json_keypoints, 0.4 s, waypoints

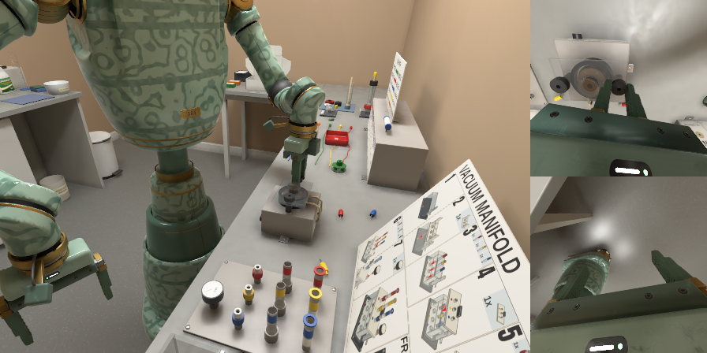R 375 -407 837, 0 0 -100, 0 -100 0, 110. L 423 137 914, 0 0 -100, -29 96 0, 25. Base. Camera 831 -400 1282, -62 62 -48, 70 71 2
{"right": {"points": [375.4, -406.5, 957.0, 375.4, -341.5, 837.0, 375.4, -471.5, 837.1]}, "left": {"points": [422.5, 136.9, 1034.3, 416.3, 158.2, 914.2, 429.5, 115.4, 914.3]}, "base": [0.0, 0.0, 0.000]}

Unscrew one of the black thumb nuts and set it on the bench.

{"right": {"points": [375.2, -406.9, 956.7, 375.2, -342.0, 836.7, 375.2, -472.0, 836.7]}, "left": {"points": [421.5, 134.6, 1035.5, 412.5, 137.7, 915.4, 431.5, 131.5, 915.5]}, "base": [0.2, -0.3, 0.000]}
